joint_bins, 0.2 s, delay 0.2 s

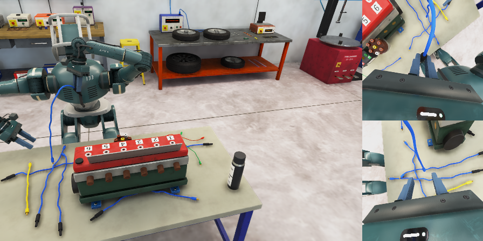R joints 109 73 -107 110 129 -63 -61, 419 -219 203, 5 66 -75, 100 -2 5, 46. L joints 127 24 -74 108 123 -95 42, 299 10 404, 17 -20 -97, -79 -62 -1, 13. Torso joints 231. Base. Camera 1485 161 954, -80 26 -54, 28 96 5

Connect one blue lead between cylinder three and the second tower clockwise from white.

117 122 125 131 118 143 129 106 128 128 128 128 128 128 128 0 128 128 128 128
